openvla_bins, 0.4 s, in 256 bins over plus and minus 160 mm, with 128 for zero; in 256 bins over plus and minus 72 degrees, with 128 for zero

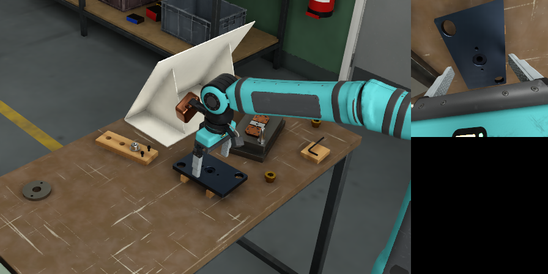R 15 67 1553, -12 77 63, -64 42 -64, 110. Camera 1831, 6 -81 -58

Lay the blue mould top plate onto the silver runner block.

128 133 129 139 123 135 255
